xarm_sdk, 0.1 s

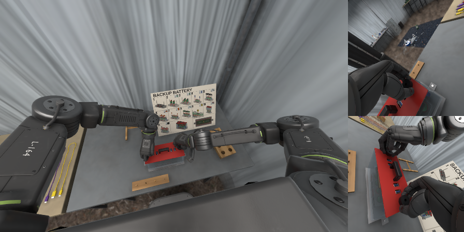R 373 -93 142, -2 -1 -100, 74 67 -2, 17, tips 9 25 104, 19 55 105, 4 54 105, -8 35 47, -18 35 43. L 372 78 141, 0 -1 -100, 93 -36 0, 17, tips 13 -25 104, 20 -54 105, 6 -56 105, -8 -35 47, -18 -35 43. Base. Camera 130 -14 752, 59 -12 -80, -19 -98 0
right.set_servo_cartesian([373.0, -93.5, 141.8, -178.9, -0.1, 131.9])
right.set_gripper_position(180)
right.move_thumb(9.2, 24.6, 103.5)
right.move_index(19.5, 54.6, 104.7)
right.move_middle(4.3, 54.0, 104.7)
right.move_ring(-8.2, 35.5, 46.9)
right.move_little(-18.4, 35.4, 43.0)
left.set_servo_cartesian([371.9, 77.8, 140.7, 180.0, 0.5, 69.0])
left.set_gripper_position(181)
left.move_thumb(13.4, -25.3, 104.2)
left.move_index(20.5, -54.1, 105.0)
left.move_middle(5.7, -56.0, 105.4)
left.move_ring(-8.0, -35.3, 46.8)
left.move_little(-18.3, -35.0, 42.7)
base.move(0.0, 0.0, 0.0)

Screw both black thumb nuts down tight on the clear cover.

right.set_servo_cartesian([371.0, -94.2, 143.3, -179.9, 0.2, 115.1])
right.set_gripper_position(21)
right.move_thumb(17.1, 39.8, 99.5)
right.move_index(18.3, 46.0, 102.2)
right.move_middle(4.5, 46.1, 101.9)
right.move_ring(-9.1, 36.4, 47.0)
right.move_little(-18.1, 35.0, 43.0)
left.set_servo_cartesian([370.2, 75.2, 142.1, 180.2, 0.0, 53.5])
left.set_gripper_position(20)
left.move_thumb(8.4, -38.4, 100.1)
left.move_index(18.9, -48.6, 103.1)
left.move_middle(5.1, -46.6, 101.9)
left.move_ring(-9.0, -36.3, 46.8)
left.move_little(-17.9, -34.6, 43.1)
base.move(-0.1, 0.0, 0.0)
